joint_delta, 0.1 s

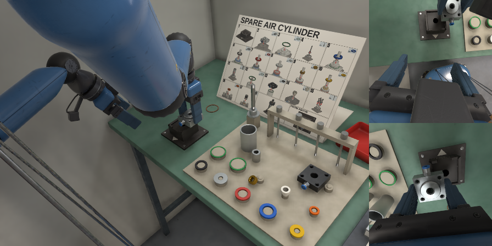R joints -38 30 54 0 -84 45, 497 103 894, 0 -1 -100, 13 99 -1, 55. L joints 10 -30 126 17 -71 -35, 353 204 955, 46 -19 -86, -39 -92 0, 94. Torso joints 819. Base. Camera -8 -416 1431, 53 58 -61, 64 -75 -15

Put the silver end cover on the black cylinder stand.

R475550389502565525490 L499500500500500501500 B500500500
